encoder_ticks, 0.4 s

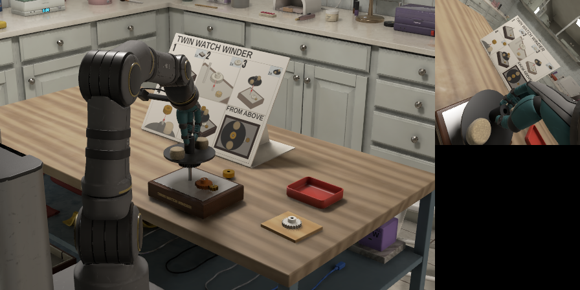R joints -43 4 -16 106 -6 34 10, 470 211 148, 0 0 -100, 94 34 0, 16, tips 13 24 104, 21 52 105, 5 53 105. Torso joints 475. Base. Camera -614 -857 732, 69 62 -37, 67 -74 0
1562,2088,1866,3251,1983,2436,2167,16,13,24,104,21,52,105,5,53,105,475,0,0,2048

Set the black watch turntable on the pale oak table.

1566,2067,1873,3155,1987,2552,2156,1,15,44,98,19,42,101,5,43,101,475,0,0,2048
